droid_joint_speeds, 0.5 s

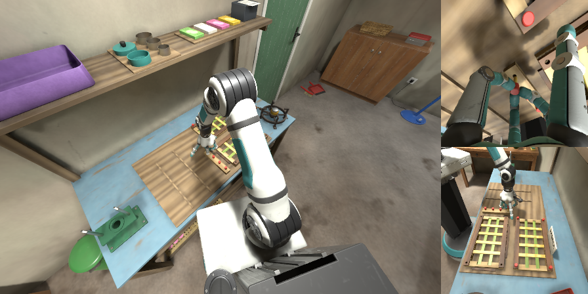R joints -11 42 106 0 32 162, 569 97 75, 0 0 -100, -88 -48 0, 11, tips 0 -13 132, 101 -33 139, 8 11 132, -8 11 132, -100 -32 139. Torso joints 785. Base. Camera 13 168 881, 56 -16 -81, -27 -96 0

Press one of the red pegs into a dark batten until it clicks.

[0.35, 0.02, -0.27, 0.00, 0.24, -0.78, 1.00, 0.000, 0.000, 0.000, -0.013, 0.004, 0.007, 0.000, 0.000, 0.000, 0.000, 0.000, 0.000, 0.015, 0.004, 0.008, 0.000, 0.000, 0.000, 0.000]
